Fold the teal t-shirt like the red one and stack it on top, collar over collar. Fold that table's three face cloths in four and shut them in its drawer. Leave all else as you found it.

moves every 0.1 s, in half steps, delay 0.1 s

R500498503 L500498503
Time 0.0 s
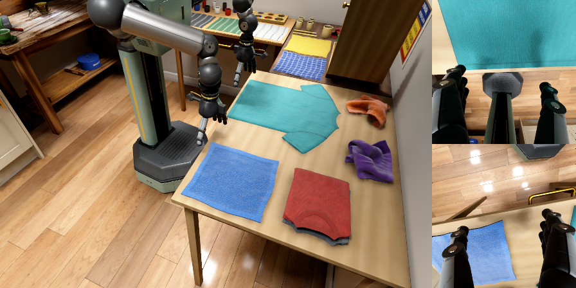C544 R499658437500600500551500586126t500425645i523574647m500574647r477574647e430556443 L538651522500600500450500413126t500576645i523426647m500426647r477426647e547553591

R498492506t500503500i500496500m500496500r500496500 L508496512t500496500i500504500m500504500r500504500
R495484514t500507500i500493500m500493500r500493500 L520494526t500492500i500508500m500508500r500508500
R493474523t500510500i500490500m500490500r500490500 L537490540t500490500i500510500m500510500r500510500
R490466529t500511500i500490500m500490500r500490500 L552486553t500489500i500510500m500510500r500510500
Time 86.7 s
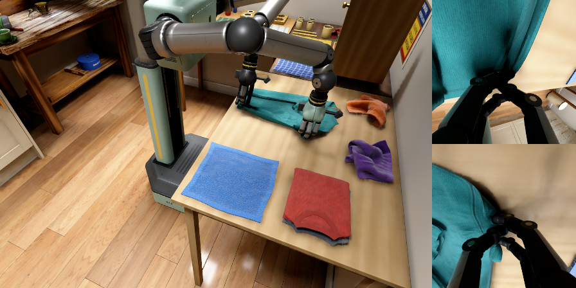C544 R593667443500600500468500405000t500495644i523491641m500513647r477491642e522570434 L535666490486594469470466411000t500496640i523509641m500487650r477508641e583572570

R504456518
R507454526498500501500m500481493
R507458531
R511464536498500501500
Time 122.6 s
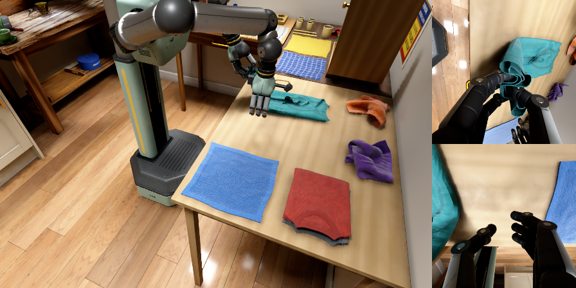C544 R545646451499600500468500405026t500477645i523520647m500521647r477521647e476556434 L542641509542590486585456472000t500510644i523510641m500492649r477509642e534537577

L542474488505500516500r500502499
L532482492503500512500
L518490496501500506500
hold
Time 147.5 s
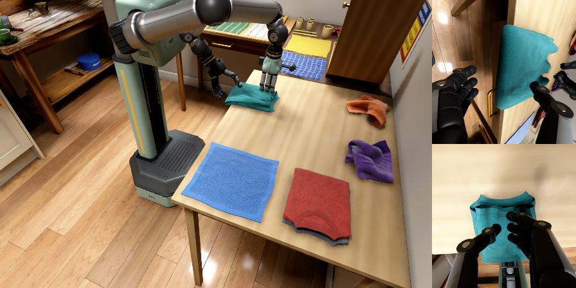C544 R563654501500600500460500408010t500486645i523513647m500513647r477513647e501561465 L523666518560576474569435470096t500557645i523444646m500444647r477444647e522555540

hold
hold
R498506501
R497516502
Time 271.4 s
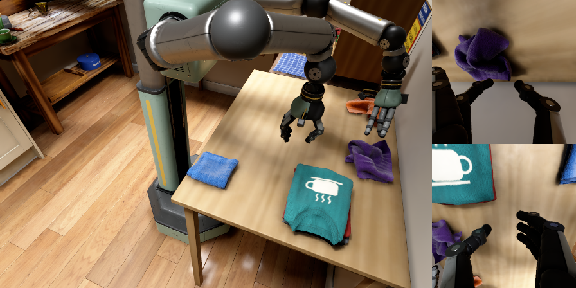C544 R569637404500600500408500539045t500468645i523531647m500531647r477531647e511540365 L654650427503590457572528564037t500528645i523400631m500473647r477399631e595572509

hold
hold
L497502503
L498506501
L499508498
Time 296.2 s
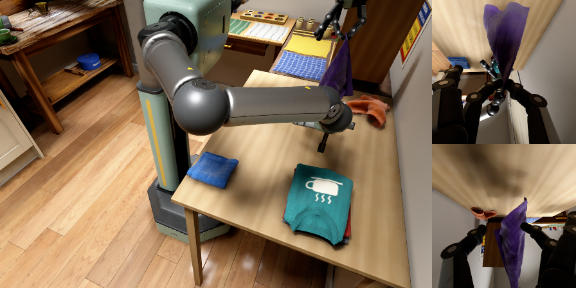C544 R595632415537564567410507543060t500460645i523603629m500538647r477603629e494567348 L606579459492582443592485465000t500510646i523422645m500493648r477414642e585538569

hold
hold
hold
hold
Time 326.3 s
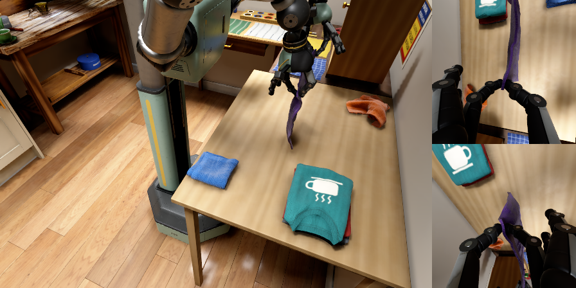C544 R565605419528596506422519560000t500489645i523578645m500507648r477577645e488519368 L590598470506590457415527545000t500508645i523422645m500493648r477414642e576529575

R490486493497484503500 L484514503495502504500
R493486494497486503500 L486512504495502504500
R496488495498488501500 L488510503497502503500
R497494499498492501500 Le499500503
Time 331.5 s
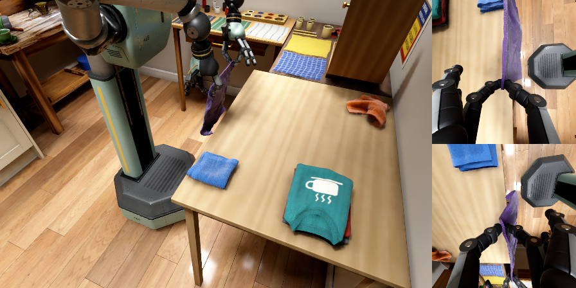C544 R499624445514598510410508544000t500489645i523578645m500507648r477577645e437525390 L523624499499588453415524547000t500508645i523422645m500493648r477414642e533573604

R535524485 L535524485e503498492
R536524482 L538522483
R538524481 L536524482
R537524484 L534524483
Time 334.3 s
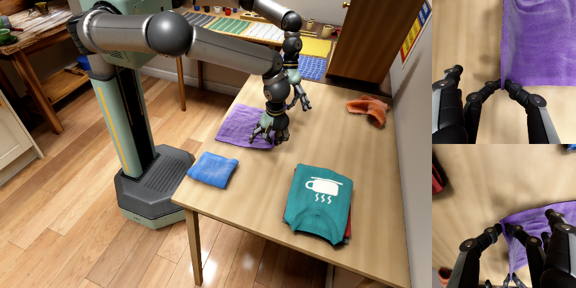C544 R555658421514598510410508544000t500489645i523578645m500507648r477577645e475556403 L579658475499588453414523546000t500508645i523422645m500493648r477414642e542584572

hold
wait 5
R496496500 L496496502
R492490501 L493490503
R487484506499500498500 L487482506499500498500
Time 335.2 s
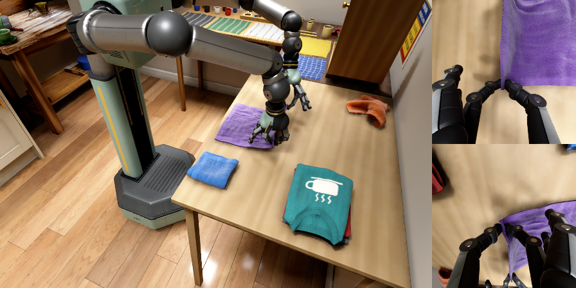C544 R555658421514598510410508544000t500489645i523578645m500507648r477577645e475556402 L578658475499588453414523546000t500508645i523422645m500493648r477414642e542584572

R480476509498500496500 L477476508498500496500
R472472510498500495500 L472472510500498496500
R468472512496500495500 L470472511
R466474513496500495500 L468474512501498497500
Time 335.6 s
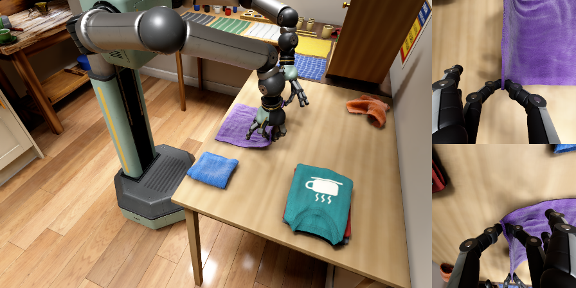C544 R552654423517598509411511543000t500489645i523578645m500507648r477577645e471553399 L575654476501588453415525545000t500508645i523422645m500493648r477414642e541583577

R467480514498500495500 L467478514498498496500
R465484515498500495500 L465482515498498496500
R463486514 L463486516500498496500
R463486514498500496500 L463488514
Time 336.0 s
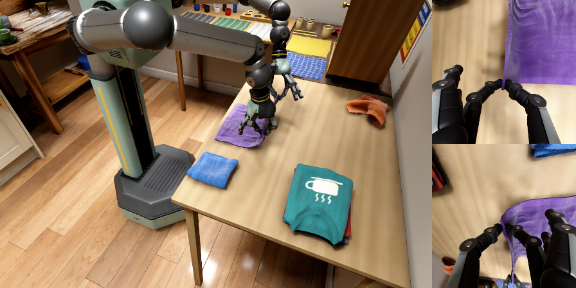C544 R545649426521598506411516543000t500489645i523578645m500507648r477577645e465549395 L568649479504588452415528544000t500508645i523422645m500493648r477414642e540582583

R463488516498500495500 L463490514499500498500e495494519
R462492517496500495500 L463490514498500496500
R461494515497500497500 L462492517498498496500
R461496515498498496500 L460496518499498498500
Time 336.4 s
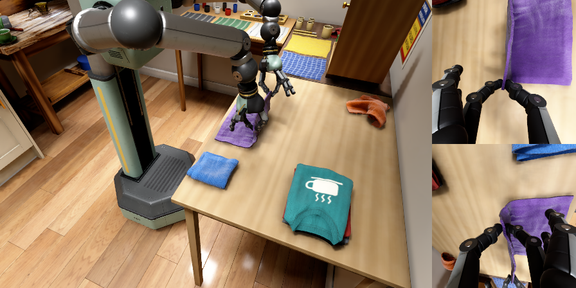C544 R537647429524597504412520543000t500489645i523578645m500507648r477577645e460547391 L560647482507588452415530543000t500508645i523422645m500493648r477414642e539581589

R462502517498498496500 L462502517501498497500
R461506515497500497500 L463506514500498496500
R463510514496500495500 L464510513
R463512516498500495500 L465512515499500498500
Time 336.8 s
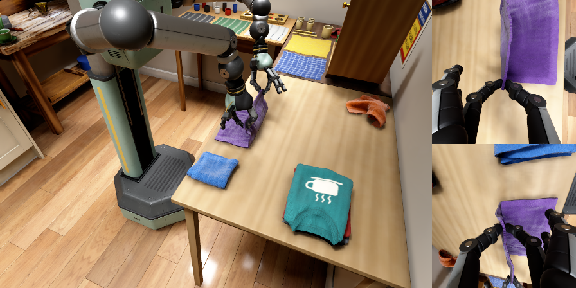C544 R529648432526596502412523542000t500489645i523578645m500507648r477577645e457546389 L552648486510587452415533542000t500508645i523422645m500493648r477414642e537582593

R465516515498500496500 L465516515498498496500
R465518515498500496500 L464518513500498496500
R466520513496500495500 L466518513500498496500
R466522513496500495500 L466520513
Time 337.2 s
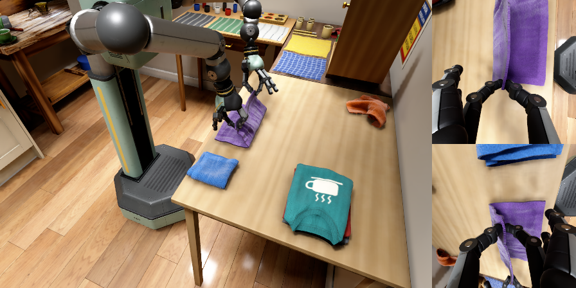C544 R522651435530595501413527542000t500489645i523578645m500507648r477577645e455548387 L545651489513587452416535541000t500508645i523422645m500493648r477414642e536584597

R469524514498500495500 L469524514498498496500e492508508
R471524513498500495500 L471526513500498496500
R472526510498500495500 L472526510500498496500
R472528510496500495500 L474528509498498496500
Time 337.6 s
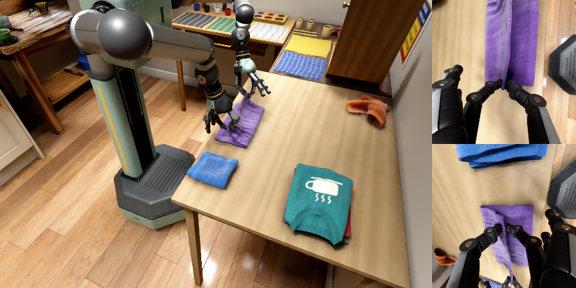C544 R515656438534594498414531541000t500489645i523578645m500507648r477577645e455551386 L538656492516586452416537539000t500508645i523422645m500493648r477414642e534586599

R474528509495500493500e516514506 L474528509498498495500
R474528511495498493500 L476528510499498494500
R480522509497500493500 L481522506499498494500
R486518504498500495500e505528496 L486516504500498496500
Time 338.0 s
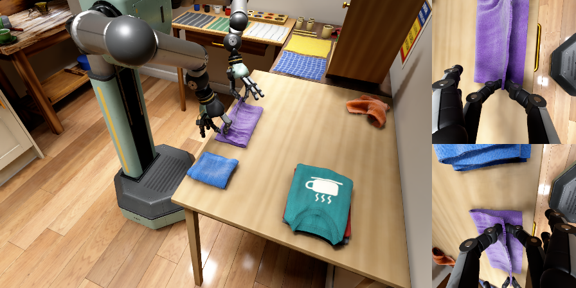C544 R510663440538592495416537539000t500489645i523578645m500507648r477577645e458554387 L533663494520585452417541538000t500508645i523422645m500493648r477414642e533591601

Re499522494 L492508501499498498500
R498502501
R498498501 L498498501
hold
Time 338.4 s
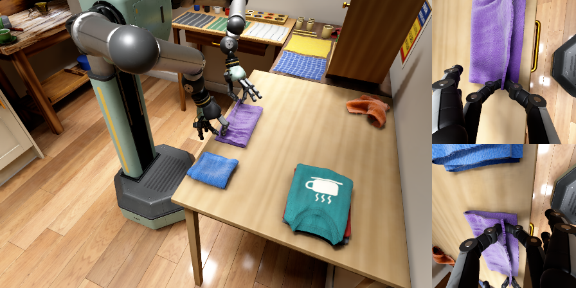C544 R508665441540591494417539539000t500489645i523578645m500507648r477577645e459558386 L532665494522585452417542537000t500508645i523422645m500493648r477414642e532593601

Rt500524487m500464476r500501500 Lt500477487
R494500501502500504500t500516491i500506497m500475484r500507497 L495500502502500505500t500486491i500494497m500525484r500496497
R490500502502500510500t500500497i500514492m500497495r500514492 L489500505504500509500t500503498i500486492m500503495r500489492
R489500505503500512500t500488500i500519489m500514499r500518489 L486498504505502511500t500515500i500477485m500486499r500488492
R489500505504500514500t500486500i500515490m500517499r500516489 L487500506506502513500t500517501m500483500r500489492
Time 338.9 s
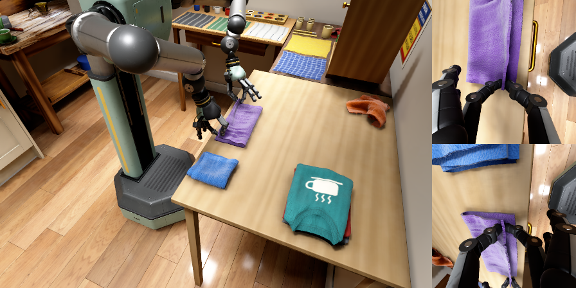C544 R507666441537593495415536539002t500489645i523583642m500508647r477583643e459557386 L531666495519586453416539537000t500509644i523417643m500493647r477411639e532592601

R489500505506500513500t500485501i500511492m500518501r500514490 L489500505506500513500t500517501i500488491m500483501r500491493
R489498505505498511500t500492500i500508494m500509500 L489500505505500511500t500508500m500492500
R488500503503498512500t500497500m500502500 L487500506505500511500t500503500i500498498m500498500
R488500503504500514500 L487500506505502511500
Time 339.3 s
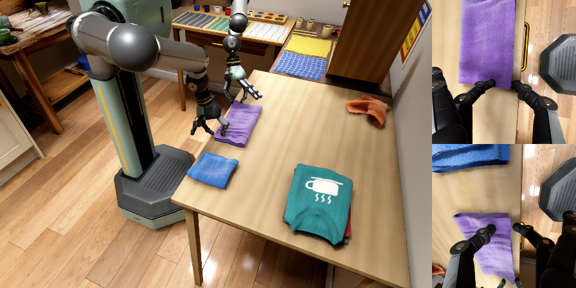C544 R505666442528596499412526540032t500475645i523600631m500524646r477602630e459557386 L528666496510589456413529539031t500525645i523398630m500476647r477399630e533591599

R489500505506500513500t500501500 L489500505503502512500t500499500
R489500505505500511500 L488500503503500512500i500498498
R493500503503500507500 L493500503503500507500
L496498502
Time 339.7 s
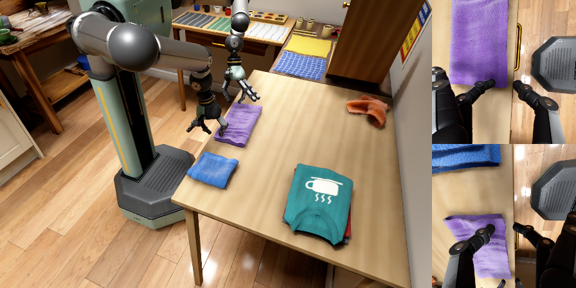C544 R503666443519598502410516540031t500475645i523603629m500524646r477603629e459557386 L526666497502591459411520540031t500525645i523400631m500477647r477398630e534591599

hold
hold
Li500497497
hold
R497500499
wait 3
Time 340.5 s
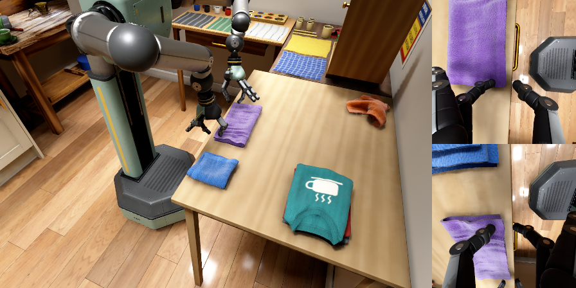C544 R503666443517598502410515540031t500475645i523603629m500523646r477603629e459557386 L525666497501591459411519541030t500525645i523400631m500477647r477398630e534590599

R497482499499500503500 L498482501504506498500
R497464499498500505500 L500464500508514494500
R497446499499500507500e492456508 L503446501511522491500
R494438496500500509500 L506438504515528489500
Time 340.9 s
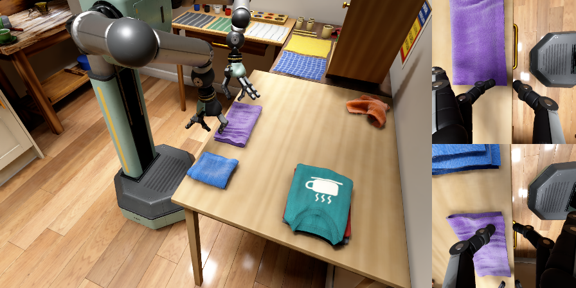C544 R502661443515599502409513540031t500475645i523603629m500523646r477603629e458554387 L526661497501593463414520548030t500525645i523400631m500477647r477398630e535588596

R494446496500500509500 L504446505513530490500e515452474
R496464495 L504464505509532492500e511452480
R498480496499500503500 L504480505508534492500e507462486
R498486495499500503500 L504486505506534493500e505470491
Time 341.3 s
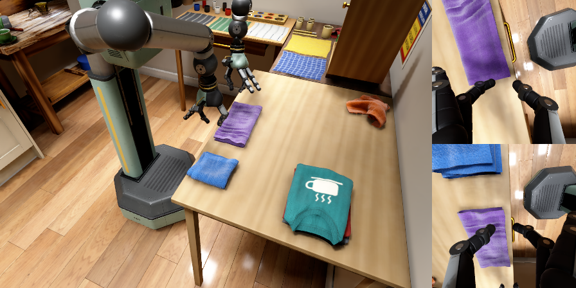C544 R502652442510599501409509540031t500475645i523603629m500523646r477603629e456546388 L527652498500595470429521568030t500525645i523400631m500477647r477398630e538578591

R498486495499500503500 L504486505504534494500e502470495
R495490493499500503500 L502488505504534494500e500470491
R494488492499500503500 L505488507506534493500e501470488
R496486491 L505486507505534491500e500466489
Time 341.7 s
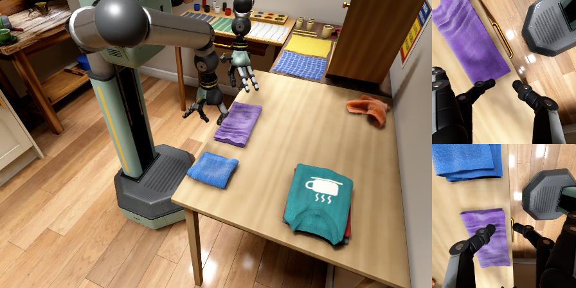C544 R501649440508600501409507540031t500475645i523603629m500523646r477603629e455544388 L528649499497597474450521584030t500525645i523400631m500477647r477398630e538571590

R495486489501500502500 L506486508503534492500e497468493
R493486488 L507486510504534494500e498474495
R493486488499500503500 L507486510504534494500e498480496
R494488487 L507486512506534493500
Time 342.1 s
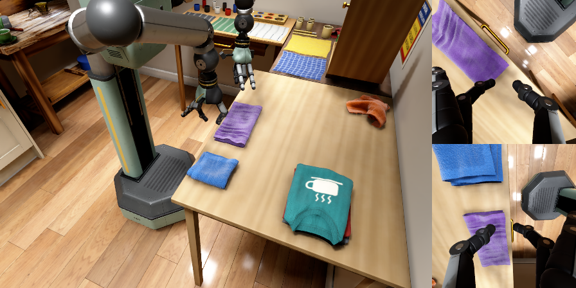C544 R500646438507600501409506540031t500475645i523603629m500523646r477603629e452543387 L530646501496597478475520595030t500525645i523400631m500477647r477398630e538564589

R494486485499500503500 L509486511506534493500e499476492
R494486485499500503500 L509486511506532493500e497466493
R493486484499500503500 L509486511503532492500e495472493
R493486484 L510486513503534492500e496478500
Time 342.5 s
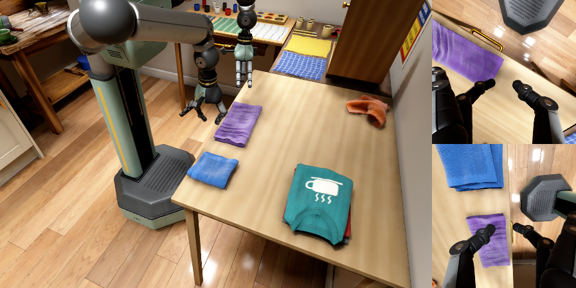C544 R499644435505600500409504540031t500475645i523603629m500523646r477603629e449542386 L532644504496598482497518598030t500525645i523400631m500477647r477398630e537559588

R493488484501500502500 L509486516506534493500e496474495
R490486482502500504500 L511486515506534493500e493466490
R492486482500500504500 L510486513506534493500e495474493
R492486482 L510486513506534493500e497482497
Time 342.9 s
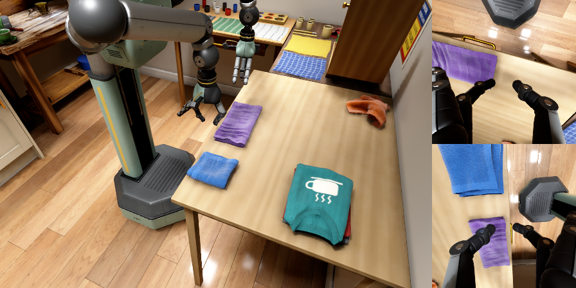C544 R498641430502600501409502540031t500475645i523603629m500523646r477603629e446541384 L535641507497599487527513595030t500525645i523400631m500477647r477398630e536553588

R492486482 L511486515503534492500e495484502
R492486482499500503500 L511488515503532492500
R492490486 L507490512504526494500
R494494492 L506492508503518497500e496484495
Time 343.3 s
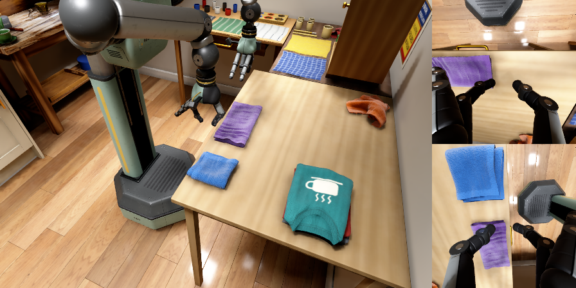C544 R496638426500600500408500540031t500475645i523603629m500523646r477603629e442540383 L538638510500600490550509586030t500525645i523400631m500477647r477398630e535549588

R498496495 Le496486495
hold
L496498502500500500500
hold
hold
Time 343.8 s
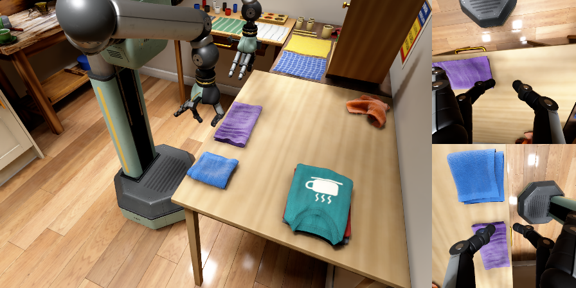C544 R496638425500600500408500540031t500475645i523603629m500523646r477603629e441540383 L539638511500600491555507583030t500525645i523400631m500477647r477398630e534547588

hold
B502501500
B508502500
B518504500
B527506500
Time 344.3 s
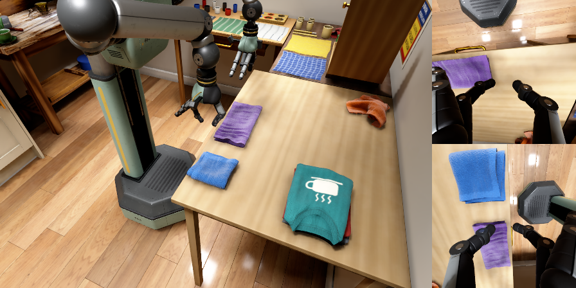C544 R497637425501600500408501540031t500475645i523603629m500523646r477603629e443540383 L539637511500600491555507583030t500525645i523400631m500477647r477398630e535547588

B535508500
B542510500
B548512501
B552513501
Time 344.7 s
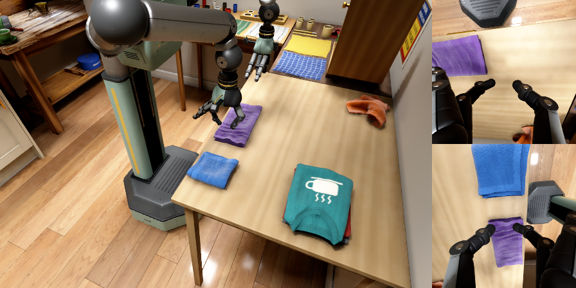C544 R515638422500600500408500540031t500475645i523603629m500523646r477603629e457540380 L557638507500600491555507583030t500525645i523400631m500477647r477398630e550547585

B553512500
B553512500
B553513500
B550512500
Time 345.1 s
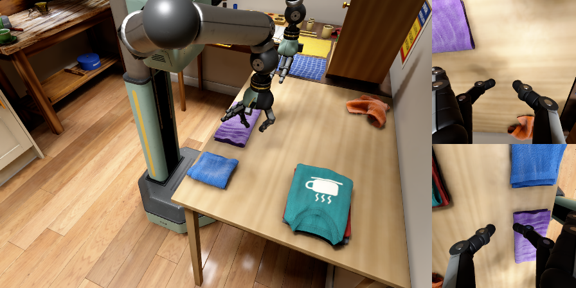C544 R539638418500600500408500540031t500475645i523603629m500523646r477603629e481540376 L581638503500600491555507583030t500525645i523400631m500477647r477398630e573547581

B545511500
B539509501
B532508501
B523505500
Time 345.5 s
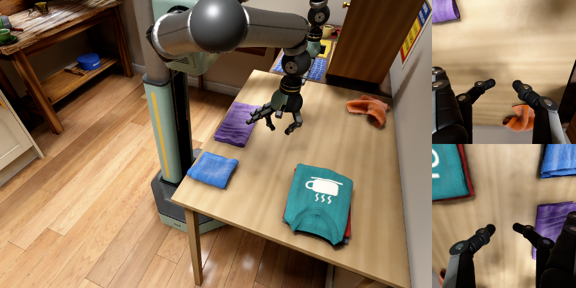C544 R558638414500600500408500540031t500475645i523603629m500523646r477603629e501540372 L600638500500600491555508583030t500525645i523400631m500477647r477398630e593547578

B515503500
hold
hold
hold
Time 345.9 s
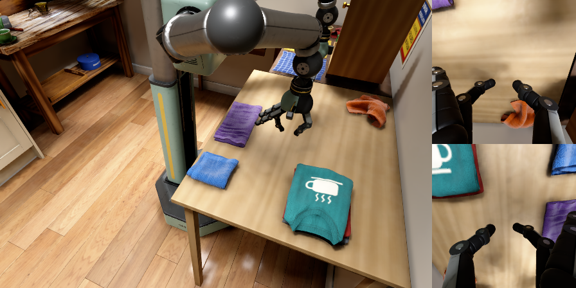C544 R564638413500600500408500540031t500475645i523603629m500523646r477603629e508540371 L606638499500600491555508583030t500525645i523400631m500477647r477398630e601546576

hold
hold
hold
hold
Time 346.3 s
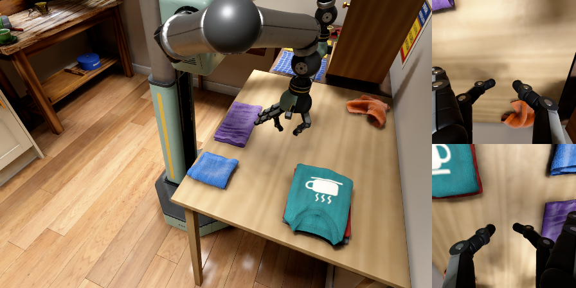C544 R563638413500600500408500540031t500475645i523603629m500523646r477603629e508540371 L605638499500600491555507583030t500525645i523400631m500477647r477398630e600547576

hold
hold
hold
L509500500500508500500t500498500i500498498m500502500
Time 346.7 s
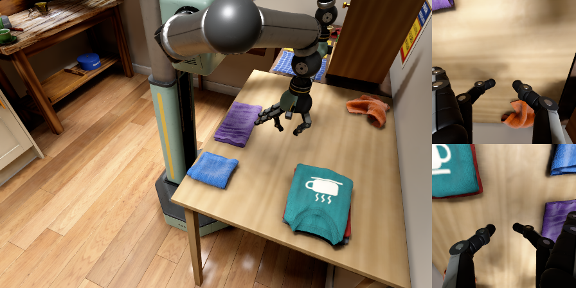C544 R563638413500600500408500540031t500475645i523603629m500523646r477603629e508540371 L605638499500600491555507583030t500525645i523400631m500477647r477398630e600547576

L520502502502518499500t500495500m500505500
L529506502502526499500t500495500
L537506504501534497500t500495500i500497497m500505500
L538506503501536497500t500495500m500505500
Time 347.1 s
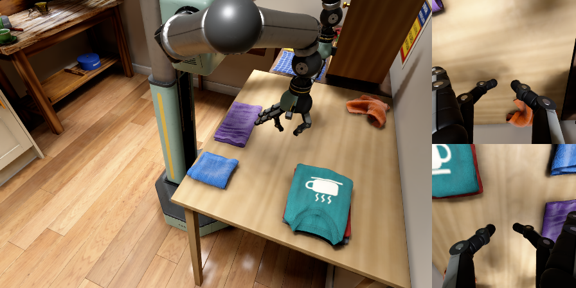C544 R563638413500600500408500540031t500475645i523603629m500523646r477603629e508540371 L611639499499600492567507574022t500521645i523401632m500481647r477398630e601547575

L538506503503536497500t500499500m500501500
L537508504504536498500t500493498i500498498m500509497r500501500
L536506502502536499500t500498500i500496497m500501500r500499499
L538506501501536497500t500497499m500504499r500499499e503494481
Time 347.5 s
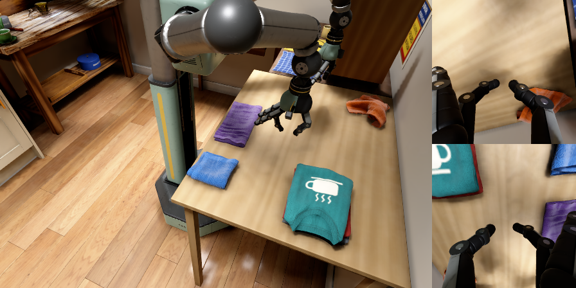C544 R563638413500600500408500540031t500475645i523603629m500523646r477603629e508540371 L619640500498600494585505553012t500516644i523401633m500486645r477400631e602547573

L537506504501536497500t500493498i500499499m500510497r500500499e503492477
L534506503501536497500t500499500i500498498m500500501r500497497
L534508503503536497500t500501501m500497502r500496496
L534508503503536497500m500494502r500497498
